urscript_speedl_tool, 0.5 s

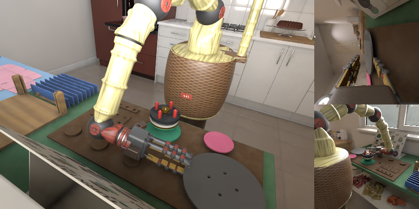R 106 431 363, 93 19 -31, -19 98 6, 47. Camera 483, 4 53 85, 100 -7 0

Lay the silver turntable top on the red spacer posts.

speedl(in_tool([0.001, -0.009, 0.042, 0.05, 0.00, 0.00]), a=5)
rq_move(166)
